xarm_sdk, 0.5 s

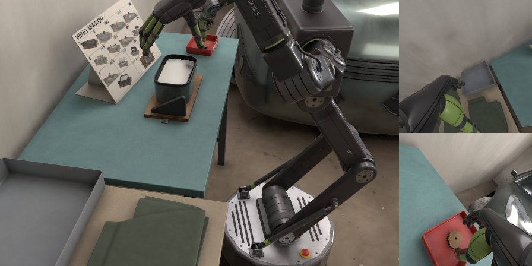R 297 -595 885, -1 0 -100, 10 -99 -1, 56, tips 15 11 124, 24 82 125, 6 83 125, -10 40 66, -21 39 59. L 459 380 1353, 0 0 -100, -100 0 0, 96, tips 15 12 123, 21 -106 124, 4 -106 125, -13 -107 122, -28 -104 102. Base. Camera 480 1217 1791, -7 -77 -63, -100 9 1
right.set_servo_cartesian([297.4, -594.7, 885.3, -179.7, 0.4, 5.8])
right.set_gripper_position(497)
right.move_thumb(14.8, 11.3, 124.3)
right.move_index(23.9, 82.3, 125.1)
right.move_middle(6.3, 82.7, 124.8)
right.move_ring(-10.2, 40.1, 65.7)
right.move_little(-21.3, 39.4, 59.1)
left.set_servo_cartesian([458.9, 380.2, 1353.1, 179.9, 0.0, -90.0])
left.set_gripper_position(850)
left.move_thumb(15.1, 12.0, 123.1)
left.move_index(21.1, -105.7, 124.2)
left.move_middle(4.0, -106.2, 125.3)
left.move_ring(-12.5, -106.9, 121.5)
left.move_little(-28.1, -104.4, 102.2)
base.move(0.0, 0.0, 0.0)

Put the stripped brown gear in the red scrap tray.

right.set_servo_cartesian([315.6, -548.2, 962.9, -179.8, 0.7, 16.4])
right.set_gripper_position(612)
right.move_thumb(14.8, 4.3, 124.3)
right.move_index(23.9, 89.4, 125.1)
right.move_middle(6.3, 89.7, 124.8)
right.move_ring(-10.3, 40.2, 65.3)
right.move_little(-21.0, 39.5, 59.0)
left.set_servo_cartesian([459.0, 380.2, 1353.1, 179.9, -0.1, -90.0])
